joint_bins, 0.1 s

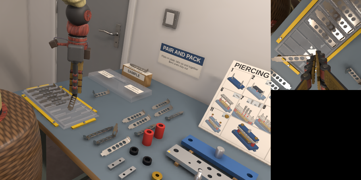R joints -12 -5 39 118 -2 28 55, 394 71 85, 0 -1 -100, 67 75 -1, 0. Torso joints 243. Base. Camera -69 -593 485, 70 57 -42, 68 -72 16

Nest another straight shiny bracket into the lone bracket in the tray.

122 133 129 123 128 127 174 0 128 128 128 128
